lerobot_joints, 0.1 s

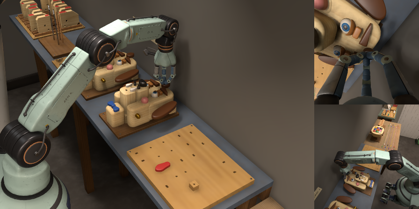R joints -23 40 55 -3 78 15, 575 238 119, 0 0 -100, 99 14 0, 0, tips 0 -8 147, 7 3 147, -7 4 147. Torso joints 275. Base. Camera -16 -933 957, 35 73 -59, 91 -42 2
{"j1.pos": -22.7, "j2.pos": 39.7, "j3.pos": 55.2, "j4.pos": -3.0, "j5.pos": 77.8, "j6.pos": 15.1, "grip.pos": 0, "thumb_x.pos": 0.0, "thumb_y.pos": -8.4, "thumb_z.pos": 146.8, "index_x.pos": 7.3, "index_y.pos": 3.4, "index_z.pos": 146.6, "middle_x.pos": -7.0, "middle_y.pos": 3.5, "middle_z.pos": 146.7, "t1.pos": 275.2, "forward.pos": 0.0, "left.pos": 0.0, "turn_left.pos": 0.0}

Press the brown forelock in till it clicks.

{"j1.pos": -22.6, "j2.pos": 40.8, "j3.pos": 56.0, "j4.pos": -3.0, "j5.pos": 76.1, "j6.pos": 15.1, "grip.pos": 0, "thumb_x.pos": 0.0, "thumb_y.pos": -5.4, "thumb_z.pos": 144.9, "index_x.pos": 3.3, "index_y.pos": 1.4, "index_z.pos": 144.6, "middle_x.pos": -3.0, "middle_y.pos": 1.5, "middle_z.pos": 144.7, "t1.pos": 274.9, "forward.pos": 0.0, "left.pos": 0.0, "turn_left.pos": 0.0}
